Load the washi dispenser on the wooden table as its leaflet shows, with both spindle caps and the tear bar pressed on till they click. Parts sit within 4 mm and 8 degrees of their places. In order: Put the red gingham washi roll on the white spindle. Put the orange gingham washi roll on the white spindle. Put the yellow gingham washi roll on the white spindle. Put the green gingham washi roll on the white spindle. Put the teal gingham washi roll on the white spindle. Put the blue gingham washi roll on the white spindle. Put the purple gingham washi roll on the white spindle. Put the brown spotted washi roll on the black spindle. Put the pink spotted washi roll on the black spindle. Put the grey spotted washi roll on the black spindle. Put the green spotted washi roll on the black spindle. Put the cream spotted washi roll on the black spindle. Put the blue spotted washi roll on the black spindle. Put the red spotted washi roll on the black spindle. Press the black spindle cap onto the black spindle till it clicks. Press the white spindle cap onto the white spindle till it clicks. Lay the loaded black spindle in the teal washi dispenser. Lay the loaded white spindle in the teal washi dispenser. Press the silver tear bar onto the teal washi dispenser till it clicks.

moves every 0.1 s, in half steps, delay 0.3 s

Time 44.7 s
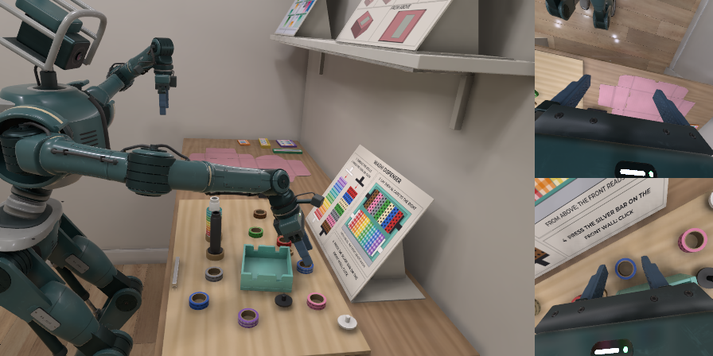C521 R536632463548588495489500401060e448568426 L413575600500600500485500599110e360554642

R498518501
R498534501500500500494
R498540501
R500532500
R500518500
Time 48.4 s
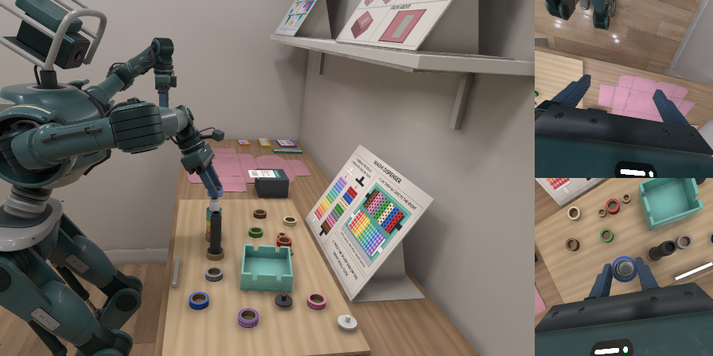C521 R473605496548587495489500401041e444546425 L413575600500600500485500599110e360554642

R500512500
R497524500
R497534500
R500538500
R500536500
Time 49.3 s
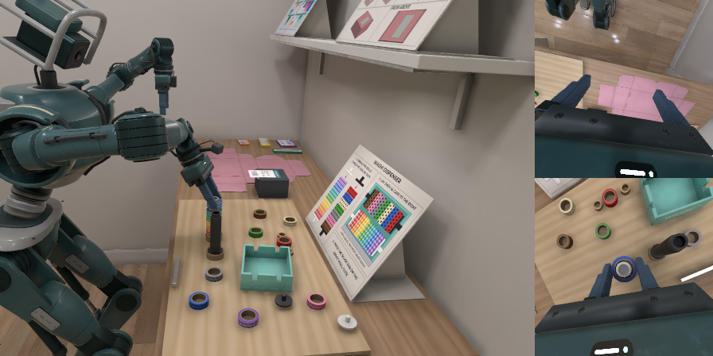C521 R473615496548587495489500401042e445551425 L413575600500600500485500599110e360554642

hold
hold
R500474497
R506450488500500500506
R516440456e470470452
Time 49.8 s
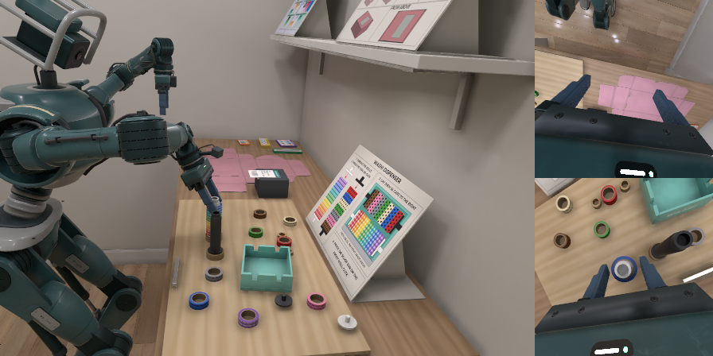C521 R473616496548587495489500401054e446552426 L413575600500600500485500599110e360554642

R527446422
R533470397500500497500
R539496388501500494500
R540508386499500493500
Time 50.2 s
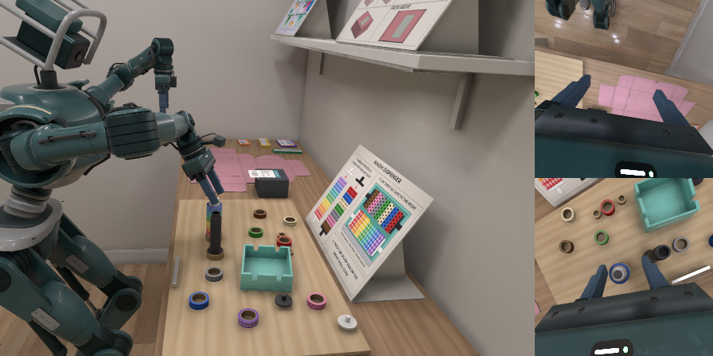C521 R477605487548587495489500401060e439547416 L413576600500600500485500599110e360554642

R539510385498500494500e433528423
R539512382498500494500
R540516384499500493500
R539530388
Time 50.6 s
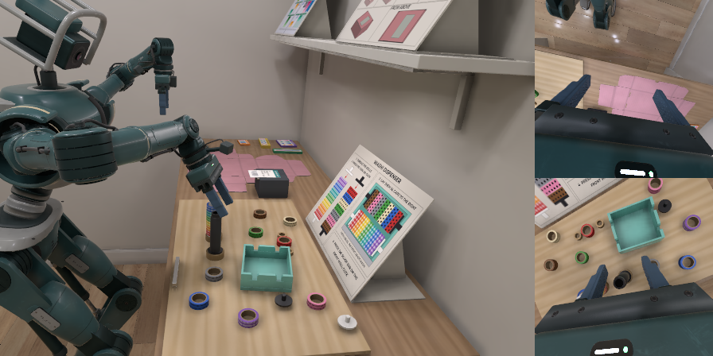C521 R485605462552585495489500401060e426553396 L413575600500600500485500599110e360554642

R538540393499500496500
R534554399499500493500
R532566405499500493500
R528574416e474516487
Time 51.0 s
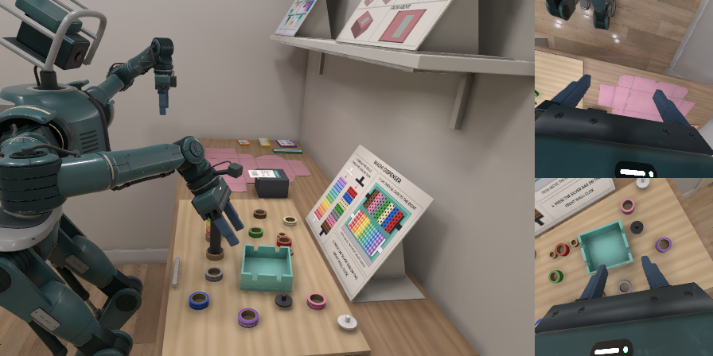C521 R493611437555583494490500401060e412562385 L413575600500600500485500599110e360554642

R524576427500500497500
R517558448
R511540466499502498500
R506518485
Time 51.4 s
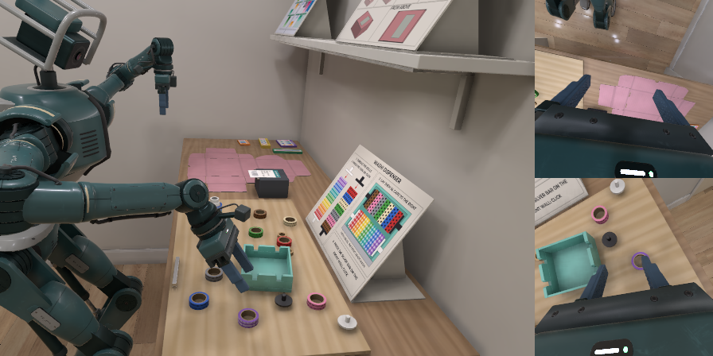C521 R500627418558581494490500401060e406566382 L413575600500600500485500599110e360554642

hold
hold
hold
hold
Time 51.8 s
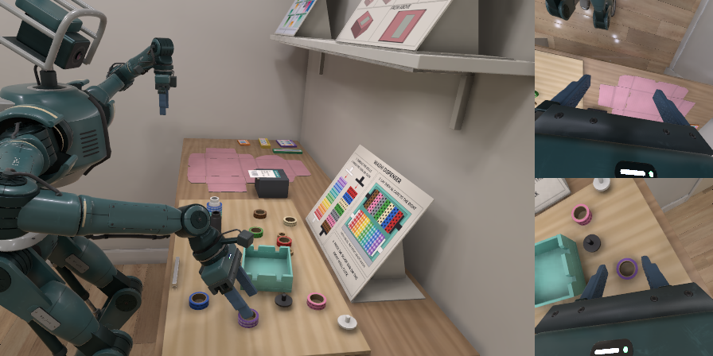C521 R501632413558581493489500401060e406568381 L413575600500600500485500599110e360554642

R502516499
R502532496500500500494
R502538496
R500532500
R498520501
hold
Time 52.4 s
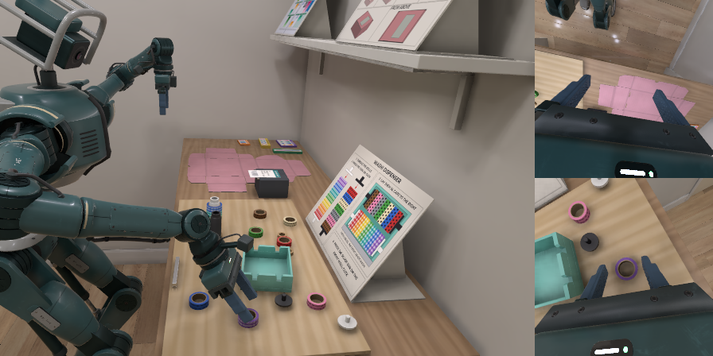C521 R501636413558581493489500401054e407568382 L413575600500600500485500599110e360554642

hold
R500500500500500500479
hold
hold
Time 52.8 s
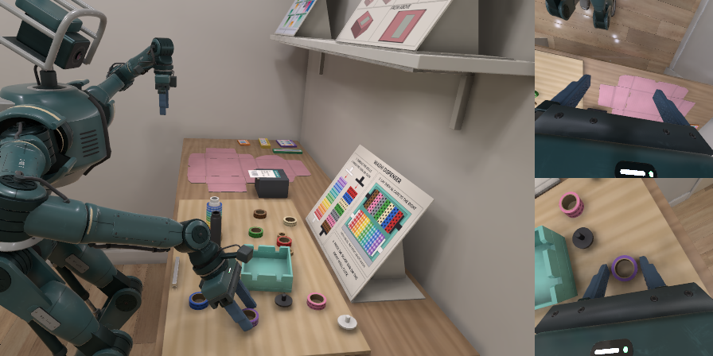C521 R501640413558581493489500401054e408569382 L413575600500600500485500599110e360554642

hold
hold
hold
hold
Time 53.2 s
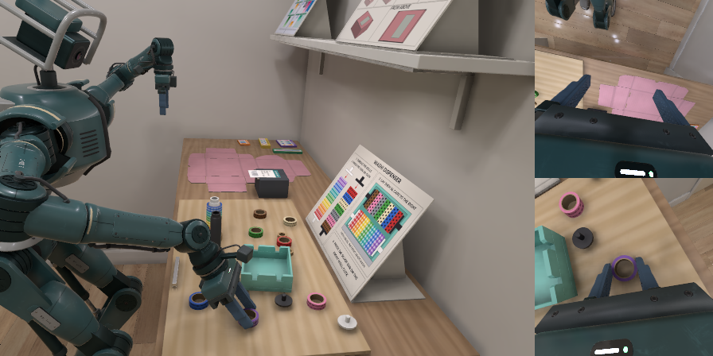C521 R501640413558581493489500401041e408569382 L413575600500600500485500599110e360554642

hold
R500474503500498500500
R497446510500496500500
R491422533500486500500
R482414561500474500500
R473422588500464500500
R466438606501460502500e501484502
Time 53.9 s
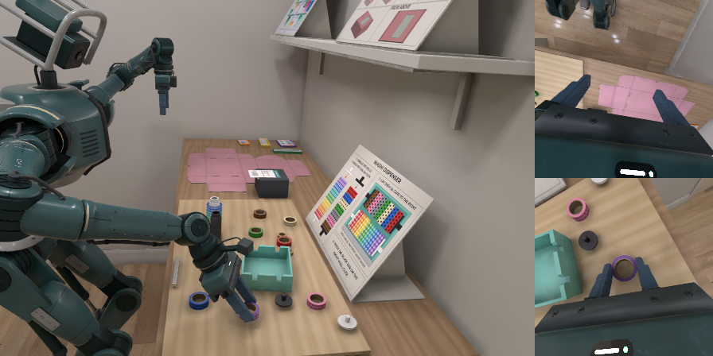C521 R501632415559581495492500400041e405568381 L413575600500600500485500599110e360554642

R463448614501456502500e512480506
R463450614500454500500e522480511
R461450615500452500500e526480513
R460450614503452500500e531476519
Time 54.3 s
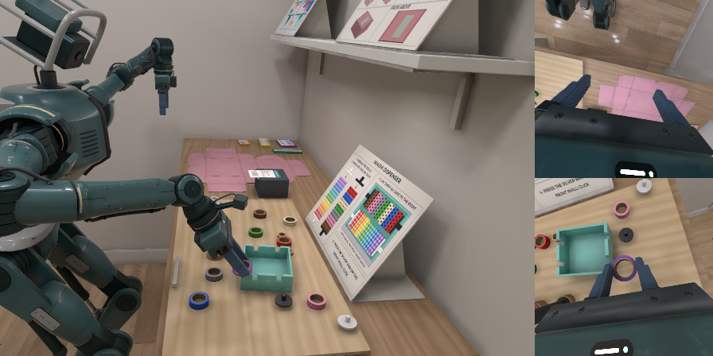C521 R494617434558581511519500402041e405565381 L413576600500600500485500599110e360554642

R461450612503452500500
R460452614500454500500
R459460612500458500500
R459472612501462502500
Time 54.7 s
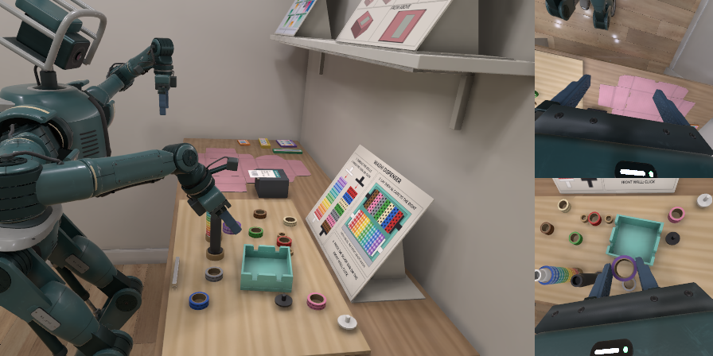C521 R486606459550581530552500414041e412559385 L413576600500600500485500599110e360555642

R461500608501468502500
R466526596500476500500e554484549
R475534568502486499500e540492537
R484528541
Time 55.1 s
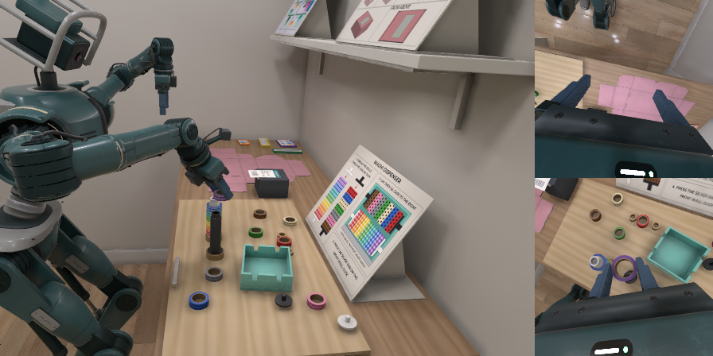C521 R477598484539581544575500434041e424554394 L413575600500600500485500599110e360555642

R492516516
R498506504
hold
hold
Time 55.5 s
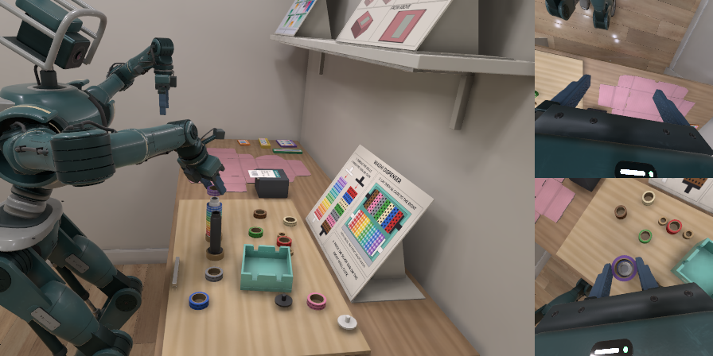C521 R473605497535581547581500441041e430553400 L413575600500600500485500599110e360554642

hold
R502512499
R502526496
R500534497
R500532500500500500515
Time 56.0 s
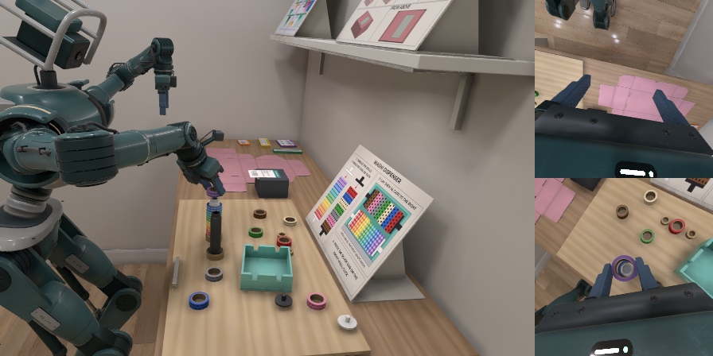C521 R473605497535581547581500441041e430554400 L413575600500600500485500599110e360554642

R500520500500500500513
hold
hold
hold
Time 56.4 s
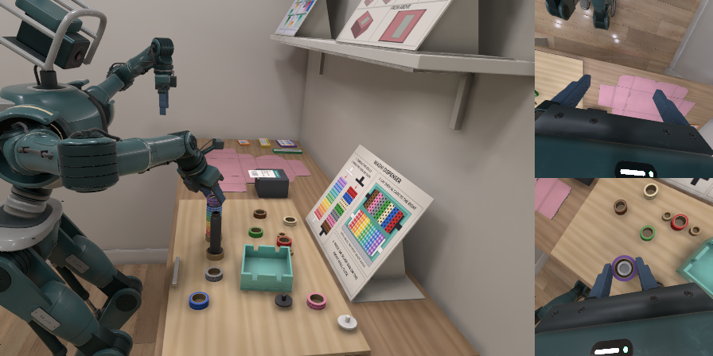C521 R473612497535581547581500441041e431556400 L413575600500600500485500599110e360554642

hold
hold
hold
R514504517
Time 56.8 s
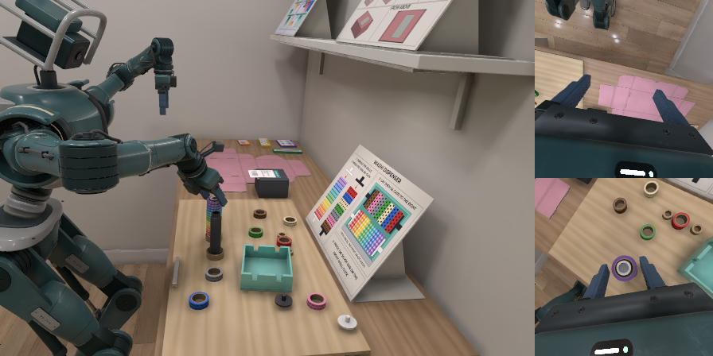C521 R473612497535581547581500441054e431556400 L413575600500600500485500599110e360554642

R529510536500500500506
R547518560e548496564
R561522577e557500585
R567522585e555506592
R568524586e548512592
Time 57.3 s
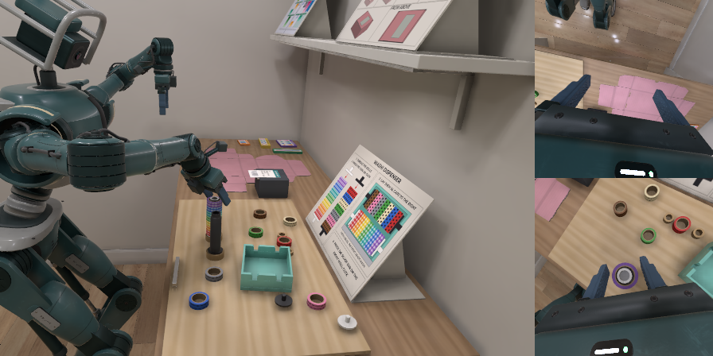C521 R477614502535581547581500441060e437556408 L413575600500600500485500599110e360554642

R567532585
R566540583
R560548572
R550552563
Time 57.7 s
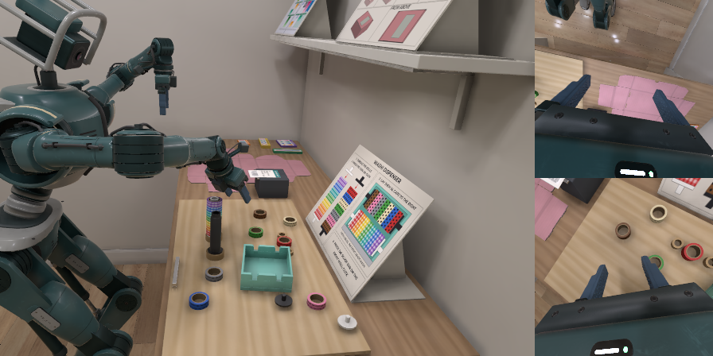C521 R492619521534581547581500441060e448559429 L413575600500600500485500599110e360554642

R535542544
R521528527
R512514511
hold
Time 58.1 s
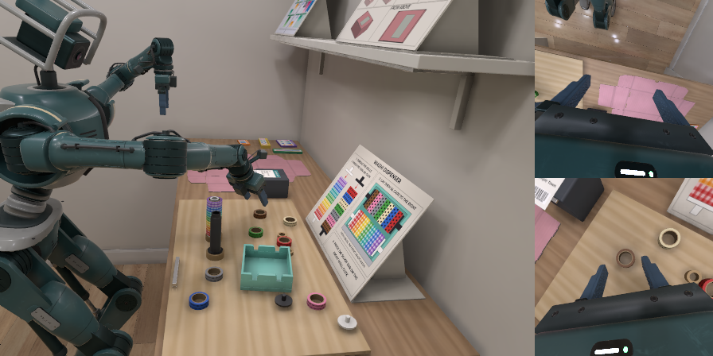C521 R503629536534581547581500441060e452567445 L413575600500600500485500599110e360554642

hold
hold
hold
R500516500
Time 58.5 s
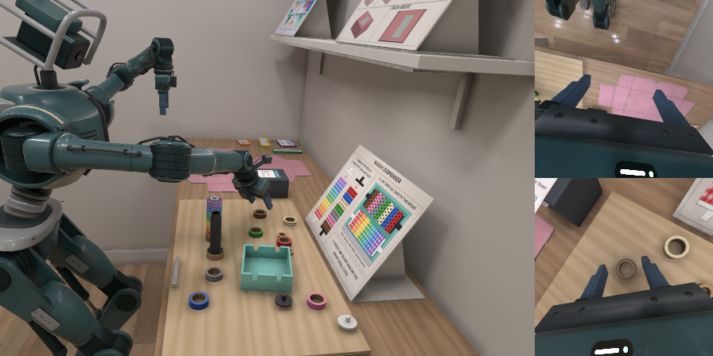C521 R505632538535581547581500441060e452569447 L413575600500600500485500599110e360554642

R501532502500500500494
R501538502
R500532500
R500518500
hold
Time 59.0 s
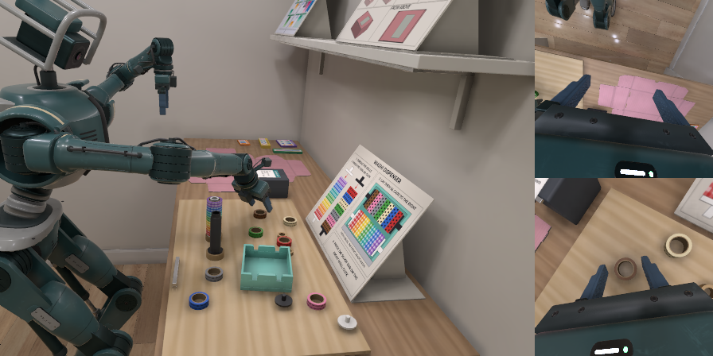C521 R506636538535581547581500441054e452572448 L413575600500600500485500599110e360554642

R499502498
R499502498500500500479
hold
hold
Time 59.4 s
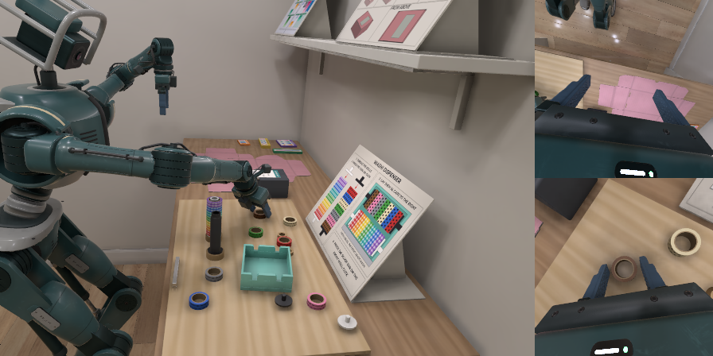C521 R506639538535581547581500441054e452573449 L413575600500600500485500599110e360554642

hold
hold
hold
hold
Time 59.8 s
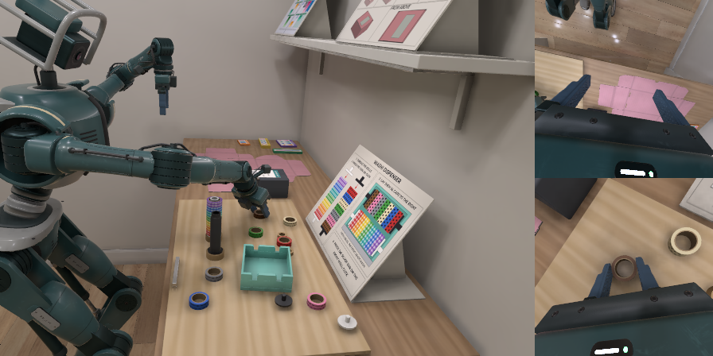C521 R505640538535581547581500441041e452573449 L413575600500600500485500599110e360554642

hold
R498476494
R492454483
R480438455e494452444
R466432428e484446413
R460430411e476452402
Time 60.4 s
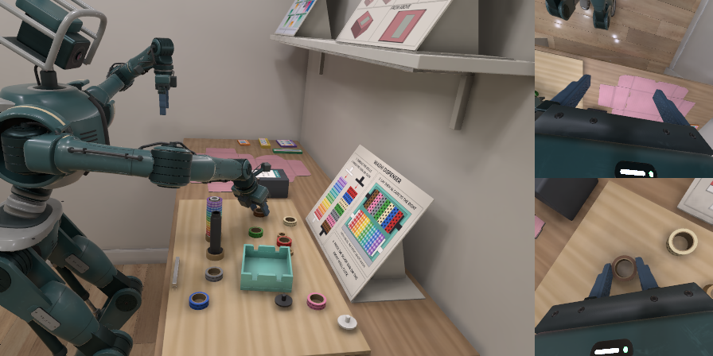C521 R505635536535581547581500441041e452570446 L413575600500600500485500599110e360554642

R459430410e466458399
R458430411e459464403
R458432411e451470406
R458432411e445474411
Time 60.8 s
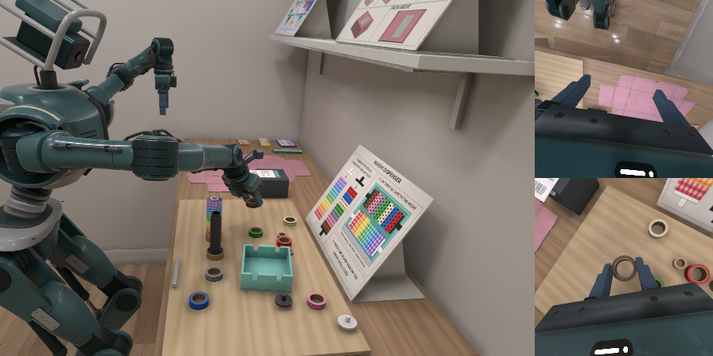C521 R497620519535581548581500441041e447560426 L413575600500600500485500599110e360554642

R459432410e438478416
R457440407
R455454405
R457486407
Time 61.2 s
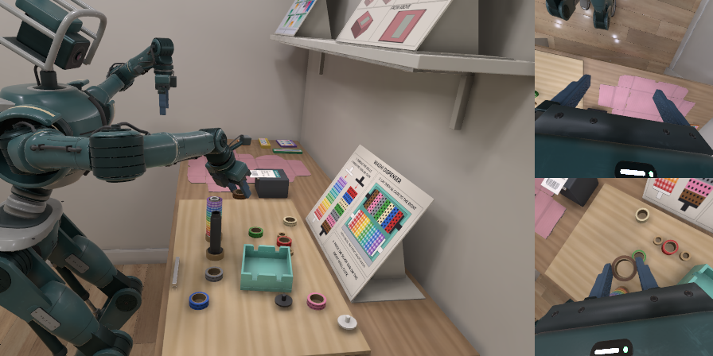C521 R488605500535581548581500441041e435554406 L413576600500600500485500599110e360554642

R460516414
R470530437
R483528462
R492516483
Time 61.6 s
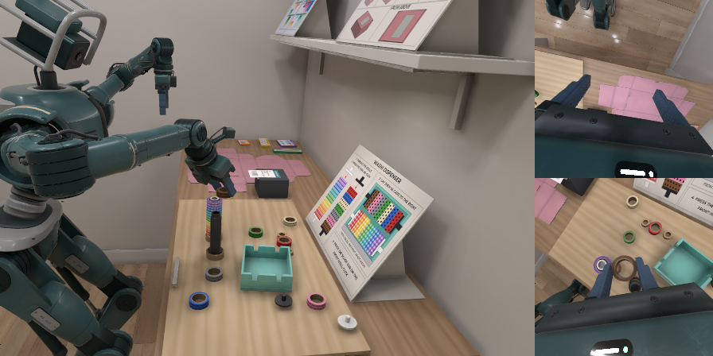C521 R478601480535581548581500441041e419558390 L413575600500600500485500599110e360554642

R498506494
hold
hold
hold
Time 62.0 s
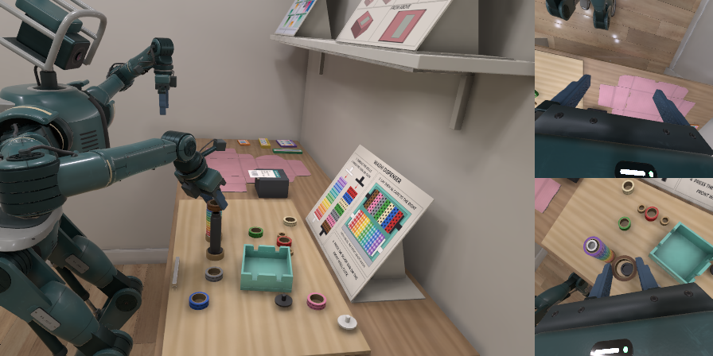C521 R476605475535581547581500441041e414560386 L413575600500600500485500599110e360554642

R500512500
R503524500
R503534500
R500542500
R497560500e504510502
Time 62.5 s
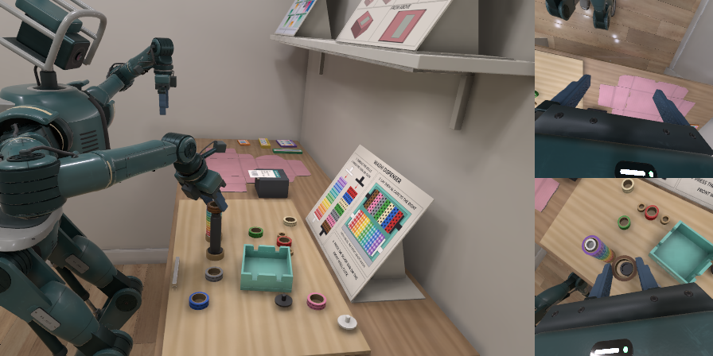C521 R476607475535581547581500441041e415561387 L413575600500600500485500599110e360554642

R500574500e508510504
R500580500
R497580500501500502500
R499562498
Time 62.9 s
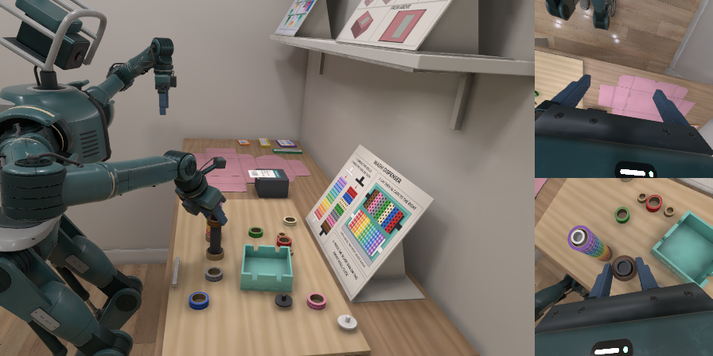C521 R476620475535581547581500441041e416563387 L413575600500600500485500599110e360554642

R500542500500500500514
R500520500
hold
hold
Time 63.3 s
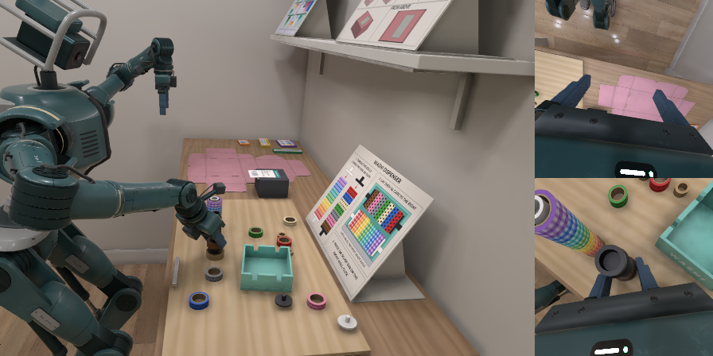C521 R476634475534581548581500441041e418567388 L413575600500600500485500599110e360554642

hold
hold
R490480485
R485458466500500500505
R501440440502502499500
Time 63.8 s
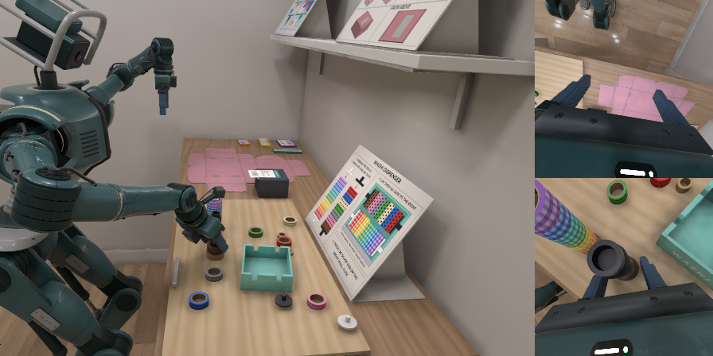C521 R476634475534581547581500441055e418568388 L413575600500600500485500599110e360554642

R527434422502504499500
R567452421503508498500
R599478432503510498500
R616496441505512496500e539490520
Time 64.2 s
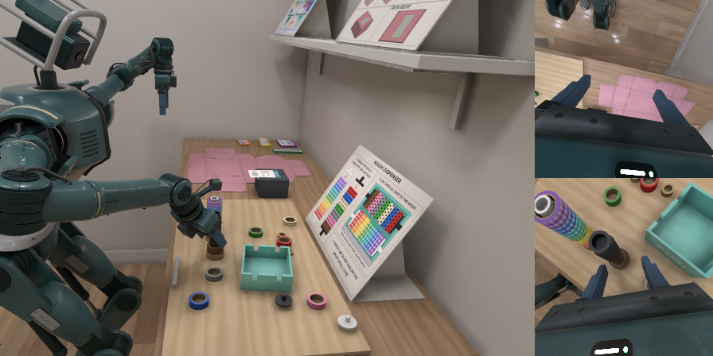C521 R477623462536581547580500440060e407567382 L413575600500600500485500599110e360554642

R622500444503516495500
R623502443503518495500
R619504444505516493500
R623504443505516493500
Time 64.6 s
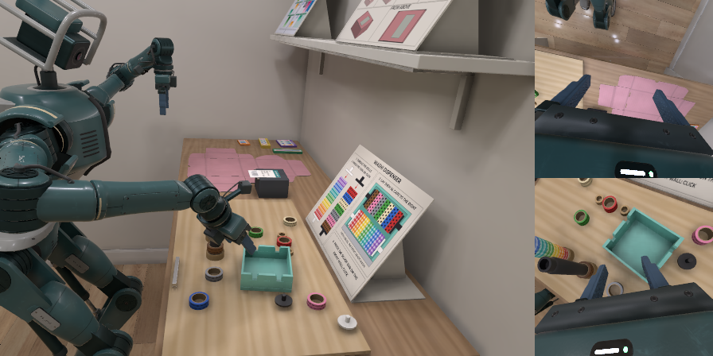C521 R500620449542578547574500433060e413565385 L413575600500600500485500599110e360554642

R619506444503516495500
R607526451501514494500
R587548462501510494500
R553556476
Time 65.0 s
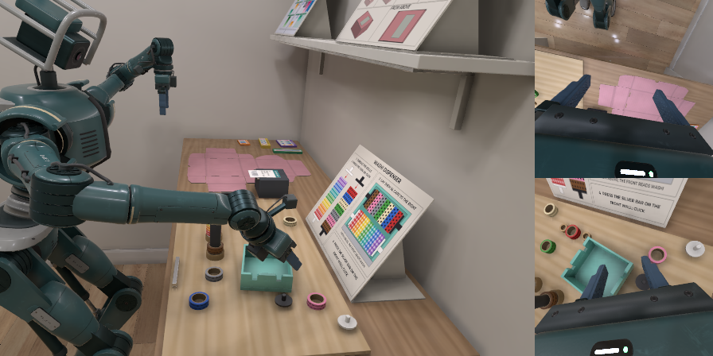C521 R526620436549574545566501425060e426568395 L413575600500600500485500599110e360554642

R518548491
R503528498
hold
hold
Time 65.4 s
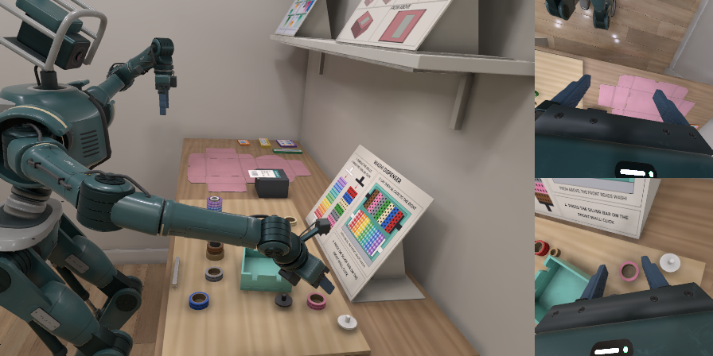C521 R538630431553573544563500423060e435576404 L413575600500600500485500599110e360554642

R500502500
hold
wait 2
R500516500
R500534500500500500494
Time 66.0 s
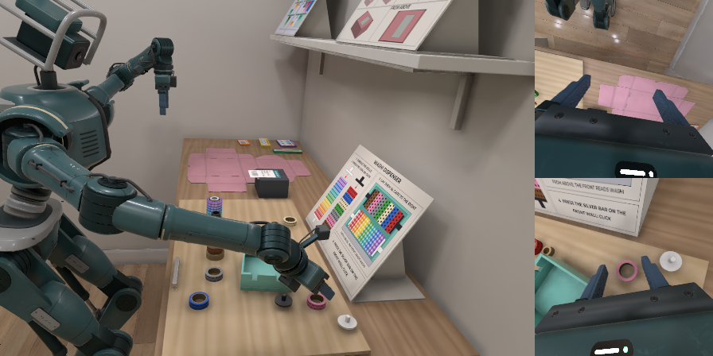C521 R538631431553573543563500422060e435576404 L413575600500600500485500599110e360554642

R502538499
R503532500
R501518502
hold
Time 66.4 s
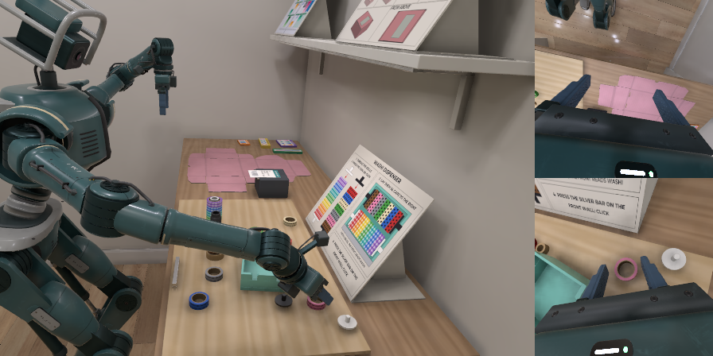C521 R538637431553573543563500422054e436579406 L413575600500600500485500599110e360554642

hold
R499500498500500500479
hold
R500500500
hold
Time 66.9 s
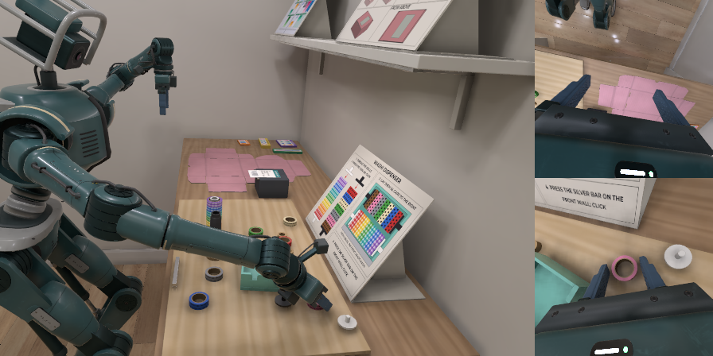C521 R538639431553573543563500422054e436581406 L413575600500600500485500599110e360554642

hold
hold
R497474502
R492448506500496500500e495464484
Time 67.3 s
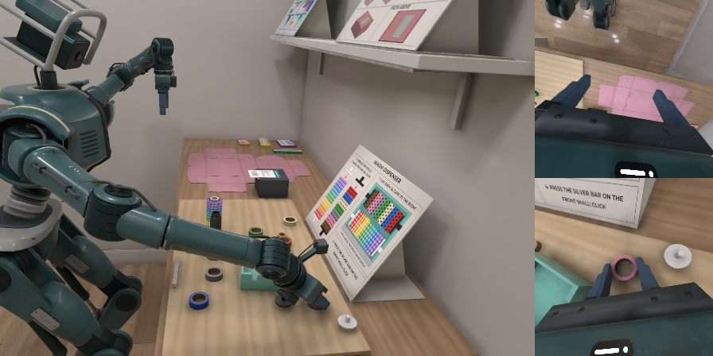C521 R538640431553573543563500422042e436581406 L413575600500600500485500599110e360554642

R472424520500486500500
R447414539501476502500
R424424552501468502500
R409440565501462502500
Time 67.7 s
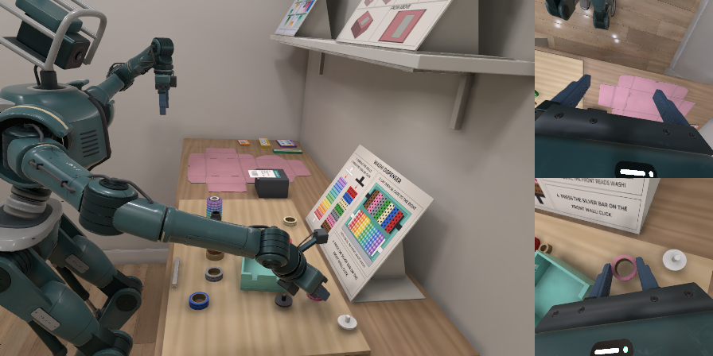C521 R536630433551573545566500425042e434574403 L413575600500600500485500599110e360554642

R402450570500460500500
R401452571500458500500
R399452570501456502500
R398452571501456502500
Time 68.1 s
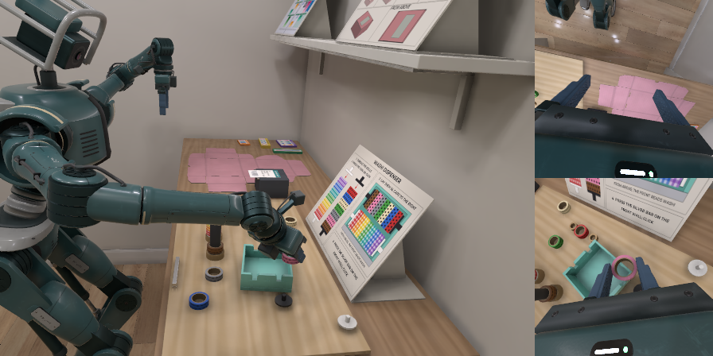C521 R517615446538573557583499445042e425568393 L413575600500600500485500599110e360554642

R399450570501460502500
R398454568501462502500
R403474564501470502500e485488491
R410494561501478502500
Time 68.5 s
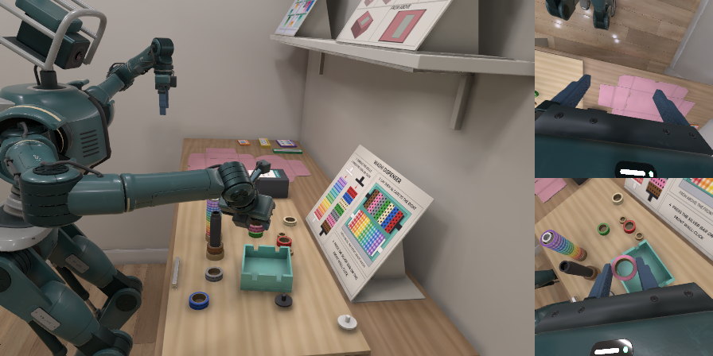C521 R496605461519573565596500472042e419566389 L413575600500600500485500599110e360554642

R436510545501486502500
R463518527
R482514512
hold
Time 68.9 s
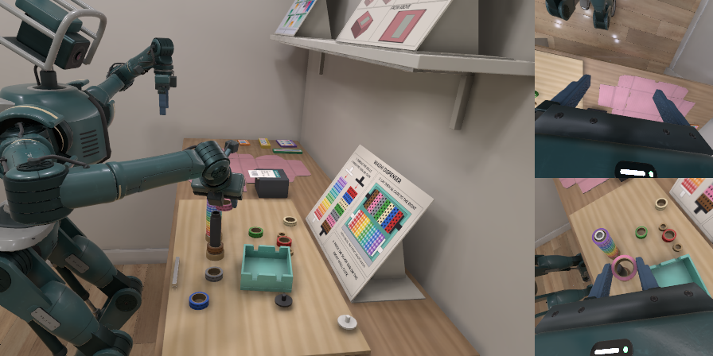C521 R478603473508573568599500489042e416564387 L413575600500600500485500599110e360554642

hold
R500500500
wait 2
R500514500
R497530500
R497546500
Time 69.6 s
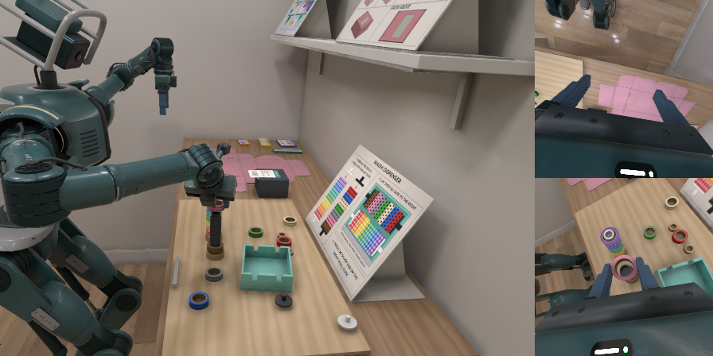C521 R476604475507573568599500490042e416565387 L413575600500600500485500599110e360554642

R500556500
R500576500
R499588498
R499576498
